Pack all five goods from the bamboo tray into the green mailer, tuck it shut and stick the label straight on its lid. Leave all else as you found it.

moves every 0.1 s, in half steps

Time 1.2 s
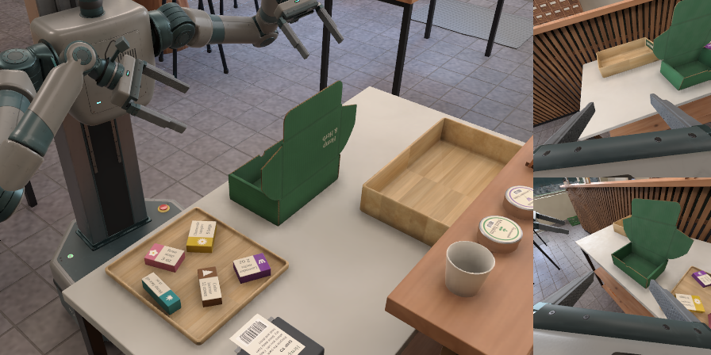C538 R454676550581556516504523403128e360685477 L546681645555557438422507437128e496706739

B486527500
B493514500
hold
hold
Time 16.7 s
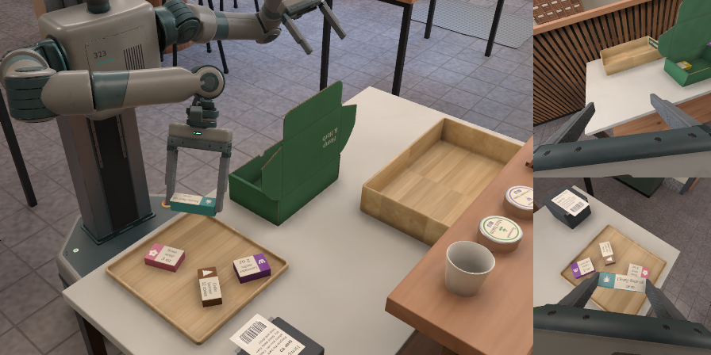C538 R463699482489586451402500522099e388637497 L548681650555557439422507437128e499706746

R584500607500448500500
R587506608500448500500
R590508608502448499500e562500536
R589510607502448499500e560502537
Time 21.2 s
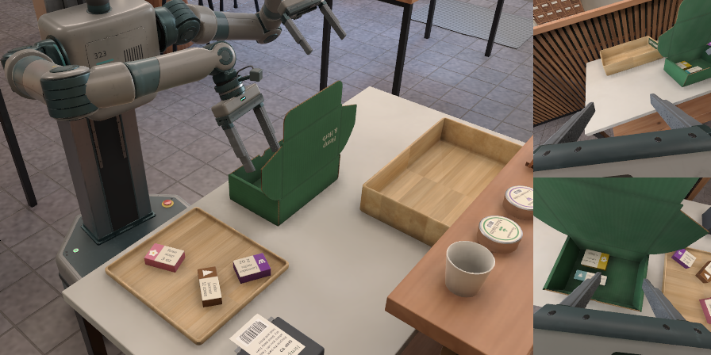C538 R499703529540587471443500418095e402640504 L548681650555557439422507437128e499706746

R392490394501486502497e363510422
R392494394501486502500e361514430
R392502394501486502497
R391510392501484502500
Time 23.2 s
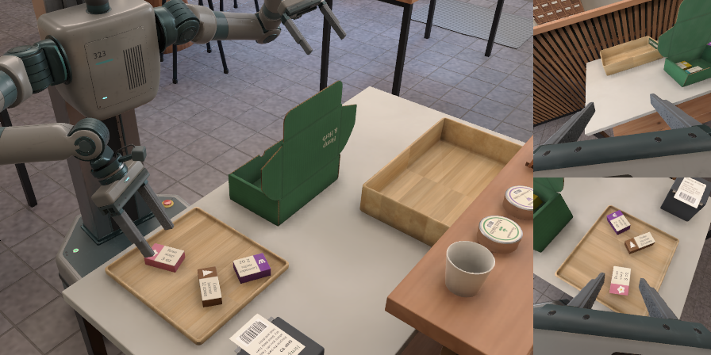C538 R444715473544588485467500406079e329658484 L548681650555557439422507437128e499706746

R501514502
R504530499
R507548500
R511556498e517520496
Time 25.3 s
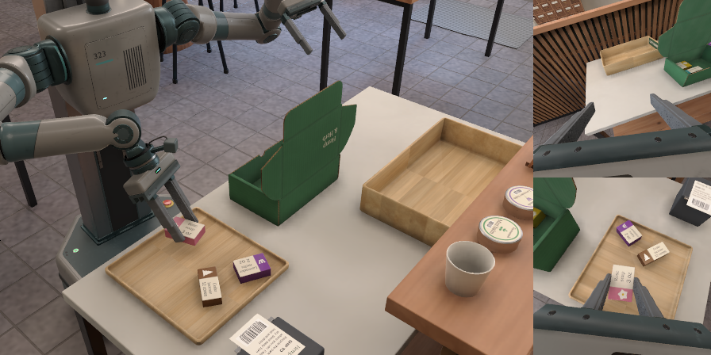C538 R460715483542589481460500409049e345656483 L548681650555557439422507437128e499706746

R608450589499518498500
R607452590499518498500
R607452590499518498500e640454535
R607452590499518498500
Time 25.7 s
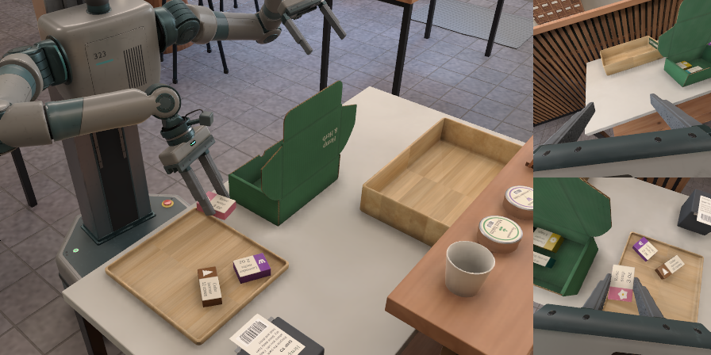C538 R477708497540589477451500413049e366650486 L548681650555557439422507437128e499706746

R610452591499518498500
R608454589499518498500
R610462591501518497500
R607480590500518500500
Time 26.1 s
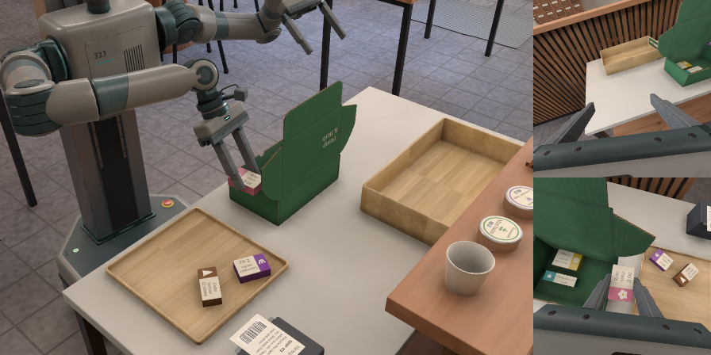C538 R494702510538588473443500418049e387643495 L548681650555557439422507437128e499706746

R603498588500518500500e632488578
R588514576499516498500
R567522559499512498500
R540518536
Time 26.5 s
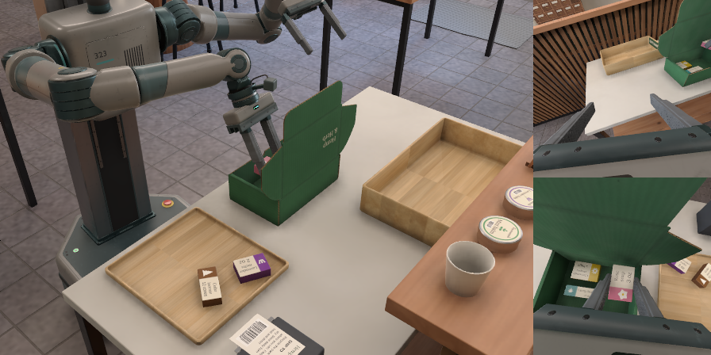C538 R508704522535588470436499423049e405642506 L548681650555557439422507437128e499706746

R519510518501504497500
hold
hold
R498498501500500500500
hold
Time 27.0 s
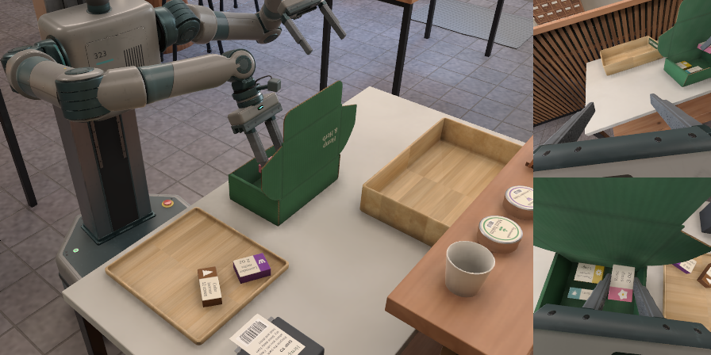C538 R509705523536588470435500424049e408643508 L548681650555557439422507437128e499706746

hold
R497516499
R497538499
R497570499
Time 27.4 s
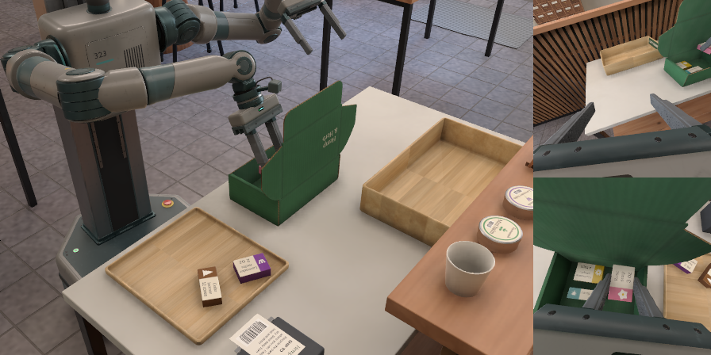C538 R509706523536588470435500424049e408644508 L548681650555557439422507437128e499706746

R499592498
R499598498
R498592501
R498572501
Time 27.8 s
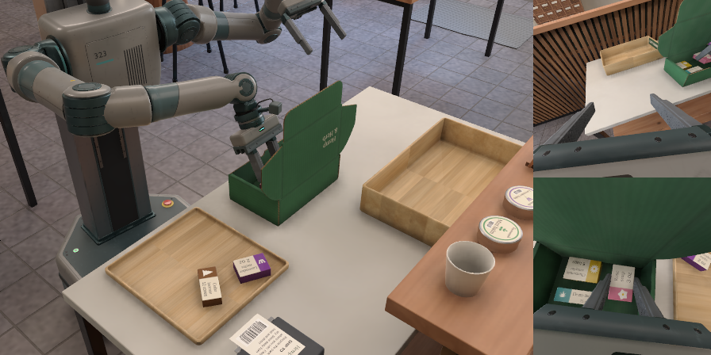C538 R510719523535588469435500424049e409653506 L548681650555557439422507437128e499706746

R498552501
R497530499
R497516499500500500510
R497504499500500500509
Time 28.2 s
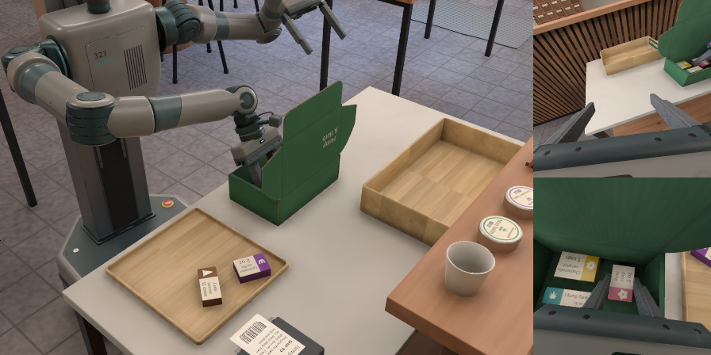C538 R510728523536588470435500424060e410657506 L548681650555557439422507437128e499706746

hold
hold
R497494502
R497474502
R498448501e499466506
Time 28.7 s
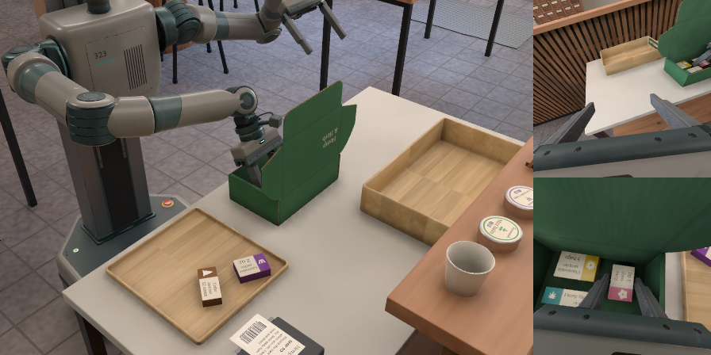C538 R510728523535588470435500424058e410657506 L548681650555557439422507437128e499706746

R497410499
R494384494500502500500
R476382475500508500500
R457396449499514498503
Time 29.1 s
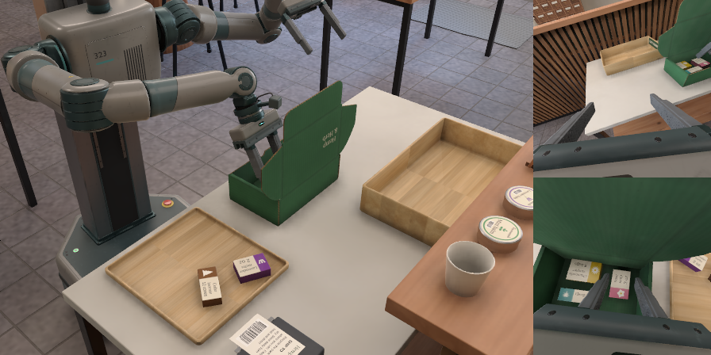C538 R510715523535588469435500424058e408648507 L548681650555557439422507437128e499706746

R433430419499522498500
R418460400499528498500
R405482388497532499500
R403494384497532499500e421494456
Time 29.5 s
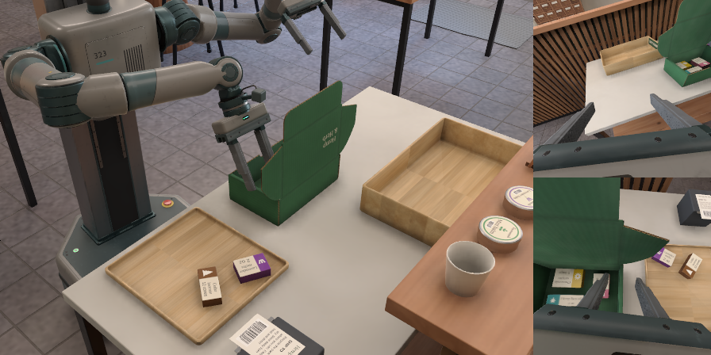C538 R500705511533588465427500432061e398643501 L548681650555557439422507437128e499706746

R401496381497534499500e421494459
R402498380497534499503
R407504377497534499500
R416512371497534499500
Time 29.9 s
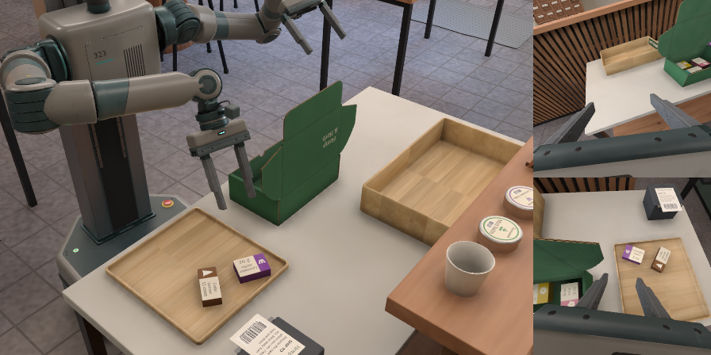C538 R486704493526587459416500446064e385643494 L548681650555557439422507437128e499706746

R430522367497536499500
R444530362497536499503
R457538361497536499500
R467542366497532499500
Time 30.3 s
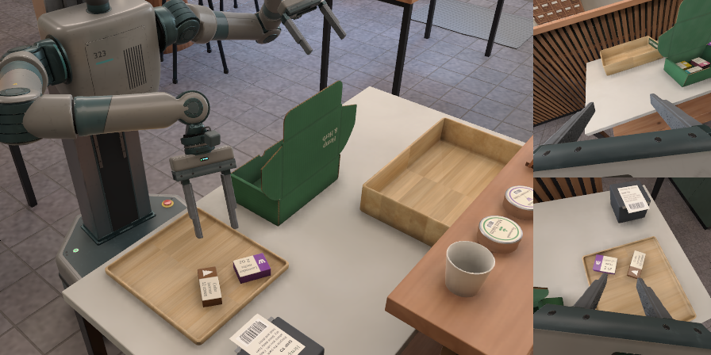C538 R475709470517587453407500464067e379647491 L548681650555557439422507437128e499706746

R477538384496528498500e505526497
R483530408496522498500e507518500
R489518443e510514501
R493508471
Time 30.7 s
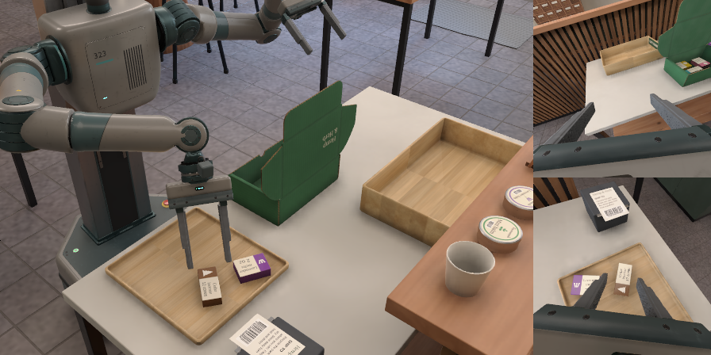C538 R472714454512586451403500477067e379650490 L548681650555557439422507437128e499706746

hold
hold
hold
hold
R498514497
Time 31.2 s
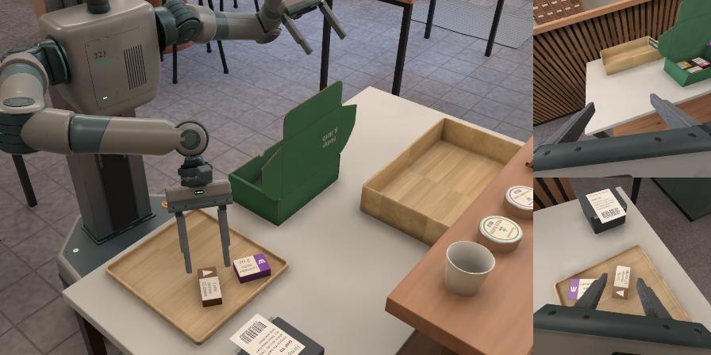C538 R472715452511586450402500478067e379651490 L548681650555557439422507437128e499706746

R498530494
R498548489
R498556489
R498558489
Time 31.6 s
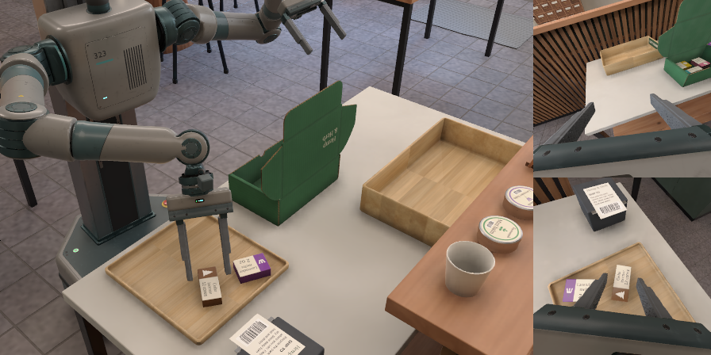C538 R472719451511586450402500478067e380654490 L548681650555557439422507437128e499706746

R499552491
R498536494
hold
hold
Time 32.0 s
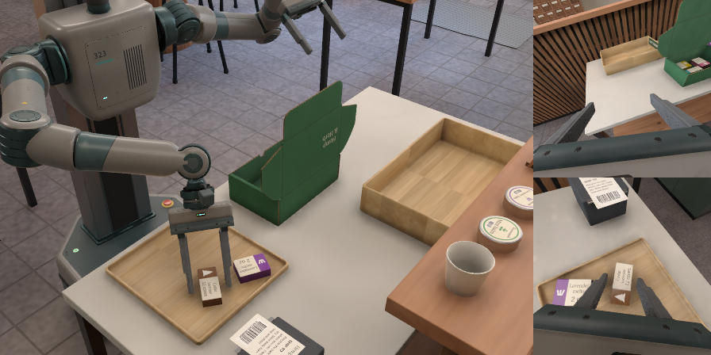C538 R472727450511586450402500478067e380658489 L548681650555557439422507437128e499706746

R497500499500500500466
hold
hold
hold
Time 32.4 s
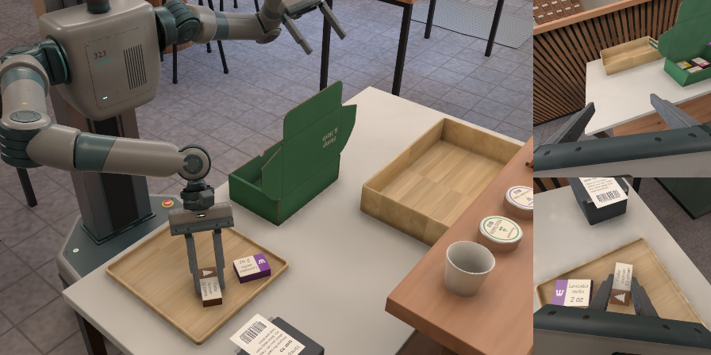C538 R472728450511586450402500478039e381658489 L548681650555557439422507437128e499706746

R498494501
R498472504500500500493
R500446514500498500504
R502424547500490500500
R506416582500482500500
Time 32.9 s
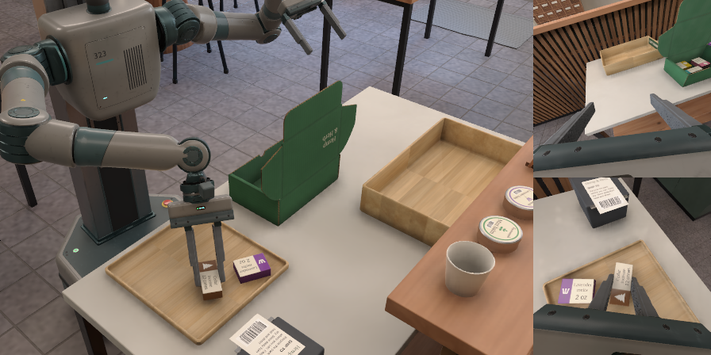C538 R473724451511586450403500477039e380655490 L548681650555557439422507437128e499706746

R508416614500476500500e487444506
R510418632500472500500e491444508
R511422641501470502500e496442512
R513424644503468501500e503446515
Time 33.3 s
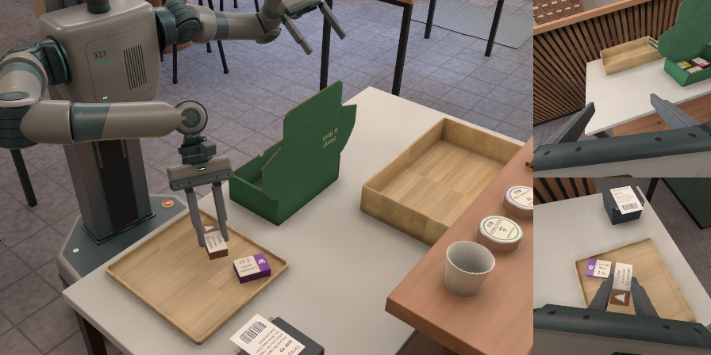C538 R474711467518585451406500466039e378647490 L548681650555557439422507437128e499706746

R516428645503468501500e512448518
R526434646503468501500
R545450645500466500500
R564470642500466500500
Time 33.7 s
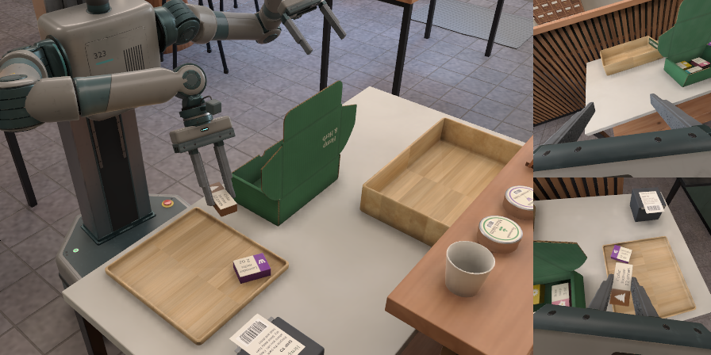C538 R478699492527586456414500448039e380639493 L548681650555557439422507437128e499706746

R586494632500466500500
R602514620502466499500e596506545
R613526610502466499500
R613532603502468499500
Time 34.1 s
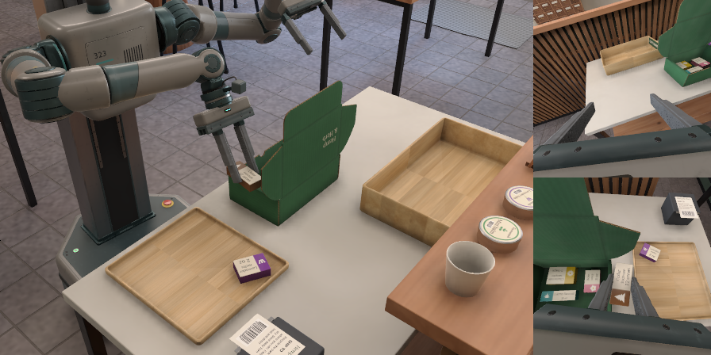C538 R493700511533586461425499434039e394639500 L548681650555557439422507437128e499706746

R598528589500472500500
R579522570499478498500
R549514547
R525508524501492497500
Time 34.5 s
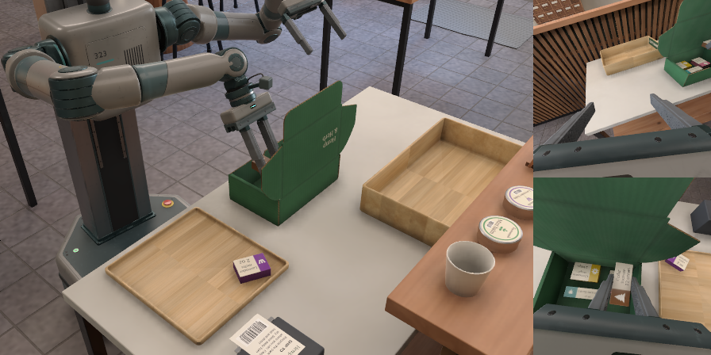C538 R506704522537586465433499425039e406642507 L548681650555557439422507437128e499706746

hold
R499498503
hold
hold
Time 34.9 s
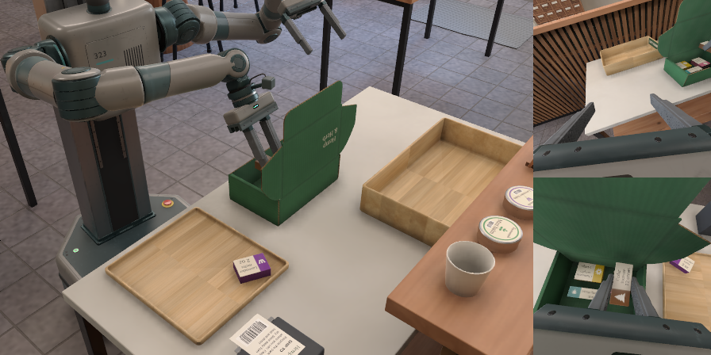C538 R508705524539586467435500424039e406643507 L548681650555557439422507437128e499706746

hold
R501520497
R504546495
R507578493
R509592492
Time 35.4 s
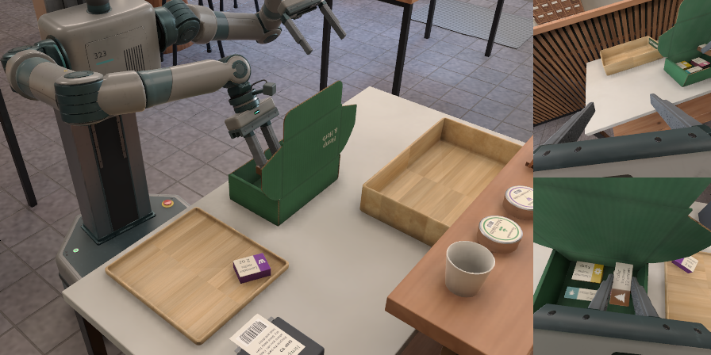C538 R509710524539586467435500424039e407646506 L548681650555557439422507437128e499706746

R506584494
R502566496
R499538498
R497518499500500500510
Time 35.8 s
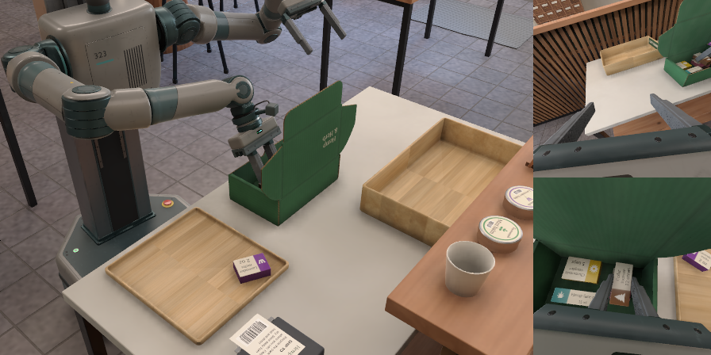C538 R510722523539586467435500424039e409653506 L548681650555557439422507437128e499706746

R497506499500500500509
R497500499e501496502
hold
R497494499
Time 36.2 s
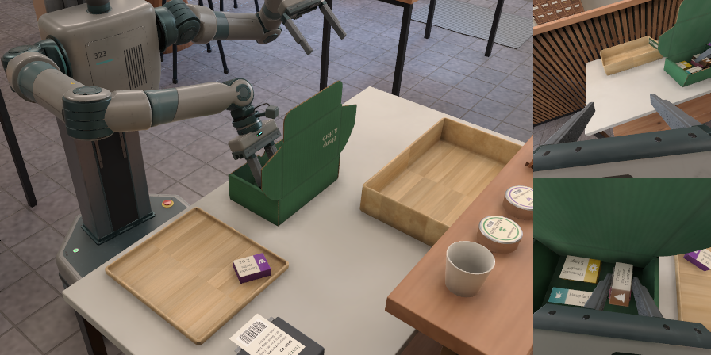C538 R510723523539586467435500424048e409653506 L548681650555557439422507437128e499706746

R497472499
R497444499
R492406495499496498500
R481384486500492500503
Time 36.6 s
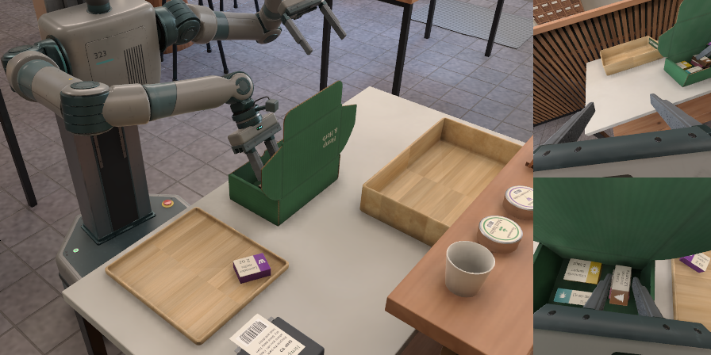C538 R510718523539586467435500424048e408649506 L548681650555557439422507437128e499706746

R459386467500478500500
R438402449500466500500
R422424432500456500500
R416440423502452499505e368494433
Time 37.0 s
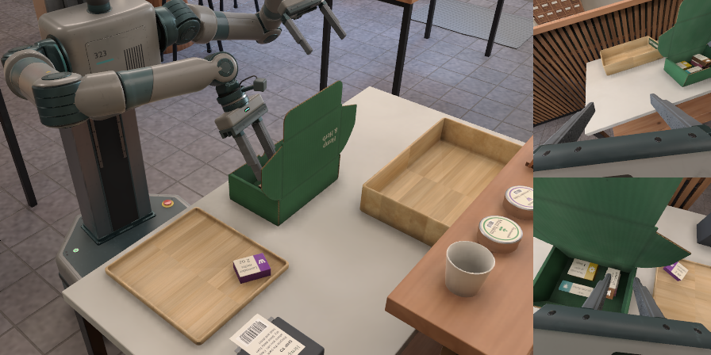C538 R503701516543586472447500415051e396643500 L548681650555557439422507437128e499706746

R423456419502450499500e371510438
R434472414502448499500e384524447
R450492409499448498500e407540456
R467512402499448498504e429550465
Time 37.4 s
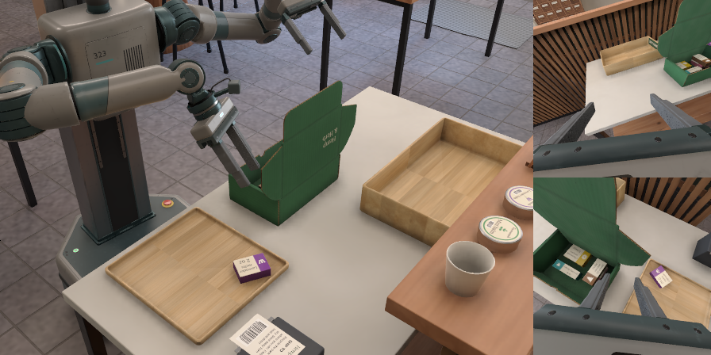C538 R492696503549586486471500404056e377645491 L548681650555557439422507437128e499706746

R483532397499448498500
R496546391499448498500
R503554388499448498500
R508558387499448498505
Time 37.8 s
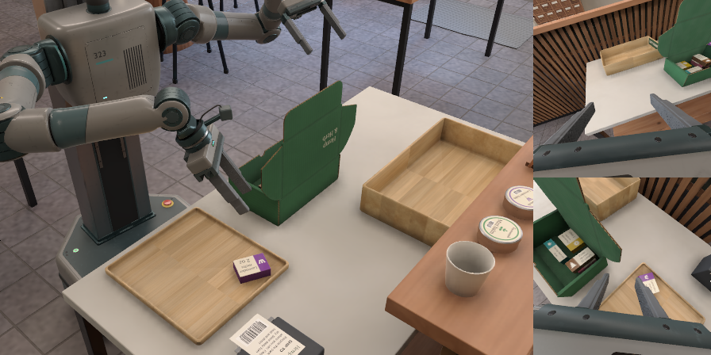C538 R491702487551586499499500400060e372654487 L548681650555557439422507437128e499706746

R508560387499448498500
R507560390499450498500
R506554403499456498500
R504544421499464498500
